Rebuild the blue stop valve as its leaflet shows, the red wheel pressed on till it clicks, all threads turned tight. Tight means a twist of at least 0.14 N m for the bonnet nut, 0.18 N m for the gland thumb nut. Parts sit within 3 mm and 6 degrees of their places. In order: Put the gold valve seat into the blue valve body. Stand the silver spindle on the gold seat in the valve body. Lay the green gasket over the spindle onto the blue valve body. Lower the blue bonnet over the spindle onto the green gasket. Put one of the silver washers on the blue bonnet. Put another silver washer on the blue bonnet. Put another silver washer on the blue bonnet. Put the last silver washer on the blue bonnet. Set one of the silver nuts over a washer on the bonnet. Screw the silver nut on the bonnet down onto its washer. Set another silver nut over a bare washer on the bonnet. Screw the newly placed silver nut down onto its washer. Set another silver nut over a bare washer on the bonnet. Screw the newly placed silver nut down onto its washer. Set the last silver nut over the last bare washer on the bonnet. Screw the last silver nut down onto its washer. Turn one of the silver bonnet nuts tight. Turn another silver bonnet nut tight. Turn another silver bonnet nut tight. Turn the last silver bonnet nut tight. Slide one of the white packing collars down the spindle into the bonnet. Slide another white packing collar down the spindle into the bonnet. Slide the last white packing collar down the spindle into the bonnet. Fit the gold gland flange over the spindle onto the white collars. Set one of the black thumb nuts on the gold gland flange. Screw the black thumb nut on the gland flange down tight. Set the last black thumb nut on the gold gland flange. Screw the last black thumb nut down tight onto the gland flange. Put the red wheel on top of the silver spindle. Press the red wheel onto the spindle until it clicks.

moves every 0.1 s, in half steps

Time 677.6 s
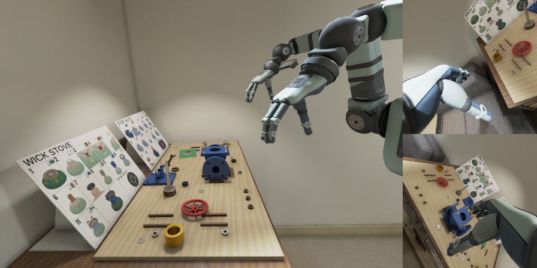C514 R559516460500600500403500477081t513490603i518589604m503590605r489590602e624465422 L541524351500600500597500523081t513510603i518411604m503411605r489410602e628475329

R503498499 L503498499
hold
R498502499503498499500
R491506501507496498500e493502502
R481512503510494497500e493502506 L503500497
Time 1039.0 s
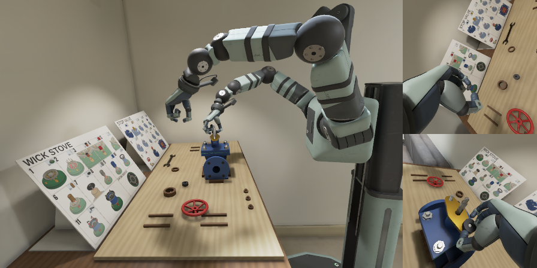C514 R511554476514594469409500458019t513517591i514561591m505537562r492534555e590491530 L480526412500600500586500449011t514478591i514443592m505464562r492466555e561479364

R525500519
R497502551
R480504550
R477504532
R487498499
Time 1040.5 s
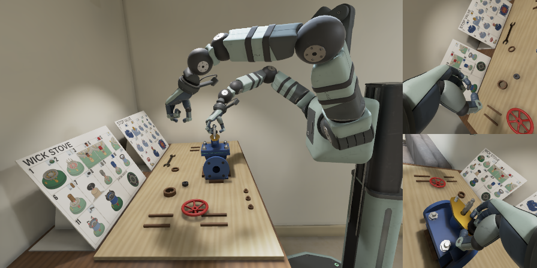C514 R513554476514594469409500458019t514517590i514561591m505537562r492534555e591491531 L480526411500600500586500450011t514478591i514443592m505464562r492466555e562479364

R502502533
R481502553
R466504538
R468502505
R494498467i500499500
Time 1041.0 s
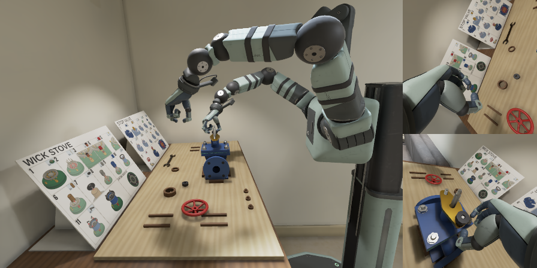C514 R508555482515594469409500458019t514517590i514561591m505537563r492534555e589493531 L479526412500600500586500450011t514478591i514443592m505464562r492466555e561479364

R523496449
R539496466
R539500494
R512502535
R484502556
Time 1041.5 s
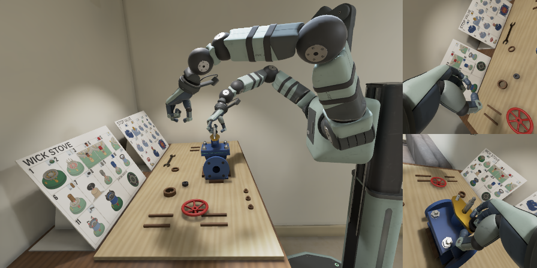C514 R514554477514594469410500457020t513517591i514562592m505537563r492534555e592491532 L480526411500600500586500450011t514478591i514443592m505464562r492466555e562479364

R467504539
R470502505
R494498467
R521498448
R537496467
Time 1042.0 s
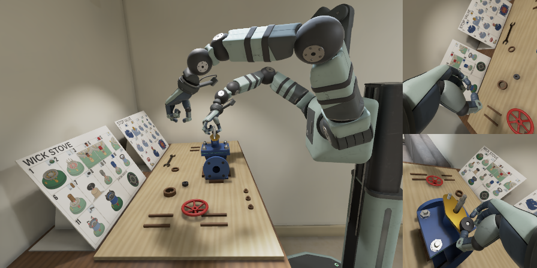C514 R509554477514594469409500458020t512516591i514561591m505537562r492534555e589491530 L479526412500600500586500449011t514478591i514443592m505464562r492466555e562479364

R539500494
R512502535
R485502554
R467504539
R469502507
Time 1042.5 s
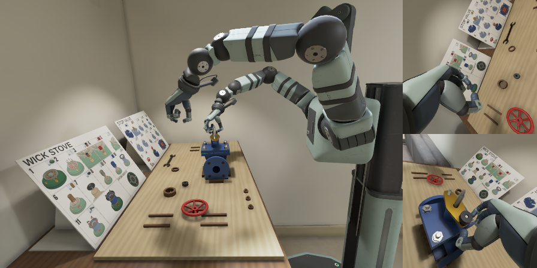C514 R510555482515594469409500458020t513517590i514562592m505537563r492534555e591492532 L479526411500600500586500450011t514478591i514443592m505464562r492466555e561479364

R494498467
R521498446e493498491
R537496467
R539500494
R512502535
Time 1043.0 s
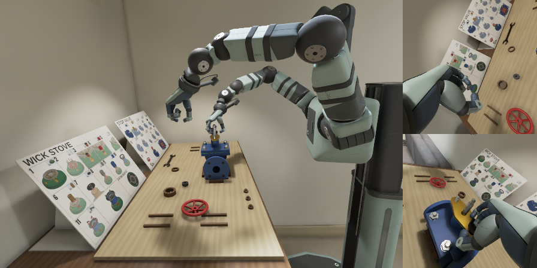C514 R513554476514594469409500458019t513517591i514561591m505537563r492534555e591491532 L480526411500600500586500450011t514478591i514443592m505464562r492466555e562479364

R485502554
R467504539
R470502505
R494498467
R521496448
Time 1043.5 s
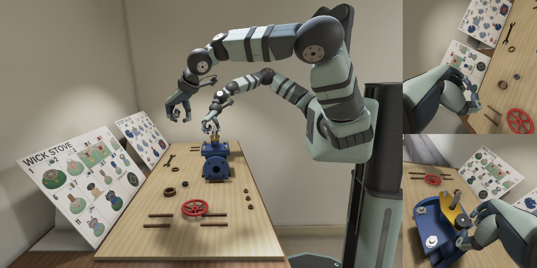C514 R508555479515594469409500458019t513517590i514561591m505537563r492534555e589493531 L479526412500600500586500449011t514478591i514443592m505464562r492466555e561479364

R537496467
R539500494
R512502535
R484502556
R467504539
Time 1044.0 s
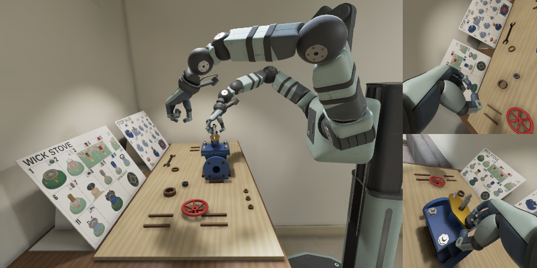C514 R512554480514594469410500457021t513517590i514564592m505537563r492534555e591492533 L480526411500600501586500450011t514478591i514443592m505464562r492466555e561479364

R470502505
R494498465
R521496446
R537496467
R538500496
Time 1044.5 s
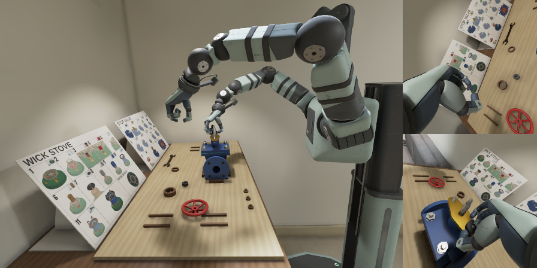C514 R512554475514594469409500458019t513517591i514561591m505537562r492534555e590491530 L480526412500600500586500449011t514478591i514443592m505464562r492466555e562479364

R511502537
R487502555
R477504542
R481502514i500496499
R497498486
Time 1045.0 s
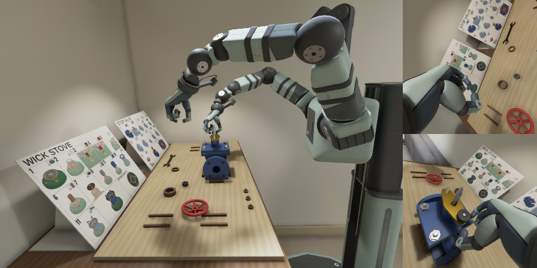C514 R509555483515594469409500458019t514517590i514561591m505537563r492534555e590492532 L479526412500600500586500450011t514478591i514443592m505464562r492466555e561479364

R509498471
R509498478
hold
Ri500501500
hold
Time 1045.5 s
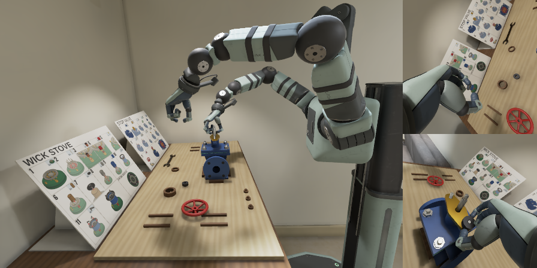C514 R510555479514594469409500458019t514517591i514561591m505537562r492534555e590492531 L480526411500600500586500450011t514478591i514443592m505464562r492466555e561479364

R504500501500496500500
R504500500500484500500
R503500499500472500500
R501500498500468500500
R502500501500468500500
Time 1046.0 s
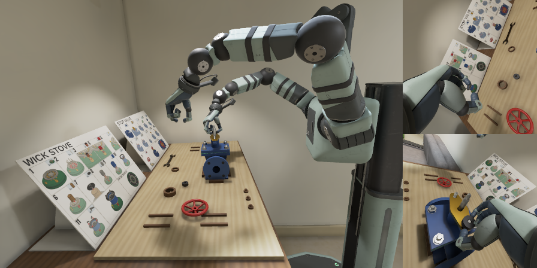C514 R510555479520594472418500443019t514518590i514562591m505536562r492534555e587493530 L480526412500600500586500450011t514478591i514443592m505464562r492466555e561479364

R503500499500480500500
hold
hold
hold
Rt500503500i500497500
R502500501500502500500t501505500i501495500
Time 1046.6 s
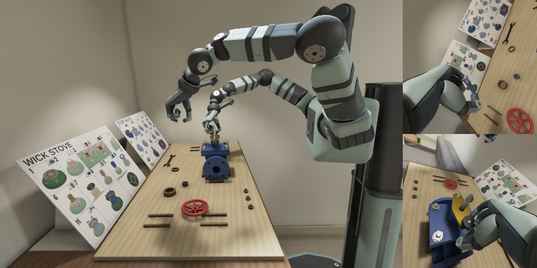C514 R510555479522594474423500436018t514518591i514561591m505536562r492534555e586494529 L480526412500600500586500450011t514478591i514443592m505464562r492466555e562479364

R502500501500504500500
R502500501500504500500i501495500
R502500501500506500500t499497500i500495500
R503500499500508500500t500503498i500495498
R504500500500512500500t502517492i503484491m500500498r500500498
